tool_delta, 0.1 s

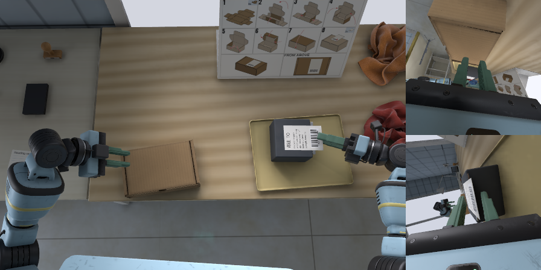R 352 940 251, -88 30 36, 32 95 0, 30. L -217 879 177, 66 75 3, -6 2 100, 20. Base. Camera 1023, 0 96 27, 100 0 0

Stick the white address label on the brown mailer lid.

R500500500500500500494 L500500500 B500500500
